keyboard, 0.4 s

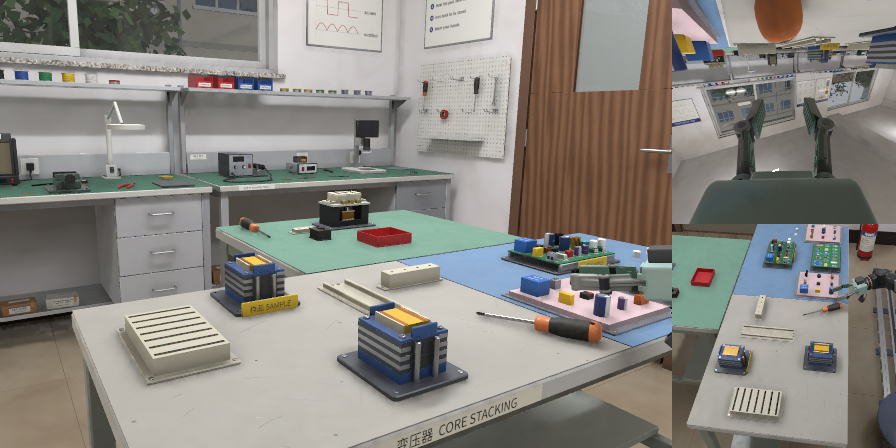R 397 241 835, -80 17 57, -58 0 -82, 50. Base. Camera 343, 0 19 98, 100 -2 0

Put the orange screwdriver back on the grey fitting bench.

esc
